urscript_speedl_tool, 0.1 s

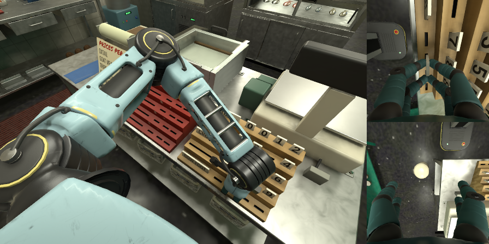R 532 260 -93, 0 100 0, -78 0 63, 112, tips 19 -66 131, 19 66 131, -19 66 131, -19 -66 131. L 161 527 177, 13 98 16, 61 -20 76, 0, tips 19 8 130, 19 -9 131, -19 -6 130, -19 5 131. Base. Head 39 50. Camera 600, 0 77 64, 100 0 0

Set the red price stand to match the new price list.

speedl(in_tool([0.000, 0.000, 0.000, 0.00, 0.00, 0.00]), a=5) # right
rq_move(0) # right
set_thumb([0.000, 0.000, 0.000]) # right
set_index([0.000, 0.000, 0.000]) # right
set_middle([0.000, 0.000, 0.000]) # right
set_ring([0.000, 0.000, 0.000]) # right
speedl(in_tool([0.150, 0.088, -0.112, 0.08, 0.10, 0.02]), a=5) # left
rq_move(255) # left
set_thumb([0.000, 0.000, 0.000]) # left
set_index([0.000, 0.000, 0.000]) # left
set_middle([0.000, 0.000, 0.000]) # left
set_ring([0.000, 0.000, 0.000]) # left
set_base([0.000, 0.000, 0.00])
set_head([0.00, 0.00])
